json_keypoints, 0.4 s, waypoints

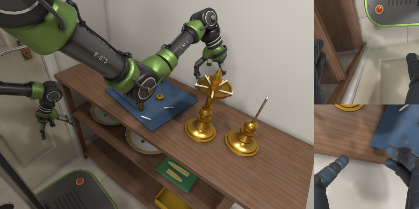R 694 -228 1007, 4 4 -100, -44 90 2, 58, tips 0 -38 146, 12 37 147, -12 37 147. L 159 206 677, 17 -3 -98, -97 17 -17, 126, tips 0 75 145, 12 -74 147, -12 -74 147. Base. Camera 31 -569 1466, 55 51 -67, 72 -69 7
{"right": {"points": [689.0, -232.9, 1126.4, 711.1, -263.0, 1005.8, 676.7, -193.0, 1007.3], "thumb": [0.0, -38.2, 145.8], "index": [11.5, 37.0, 146.6], "middle": [-11.5, 36.8, 146.5]}, "left": {"points": [138.7, 209.8, 795.3, 88.3, 218.5, 664.5, 230.0, 193.4, 689.7], "thumb": [0.0, 75.2, 145.4], "index": [11.5, -74.1, 146.5], "middle": [-11.5, -74.1, 146.5]}, "base": [0.0, 0.0, 0.000]}

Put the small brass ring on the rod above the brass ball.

{"right": {"points": [589.0, -111.2, 1040.0, 636.0, -114.1, 922.8, 584.1, -55.5, 926.8], "thumb": [0.0, -38.1, 145.8], "index": [11.5, 37.4, 146.7], "middle": [-11.5, 37.7, 146.6]}, "left": {"points": [138.7, 209.9, 795.3, 88.2, 218.6, 664.5, 229.9, 193.5, 689.7]}}
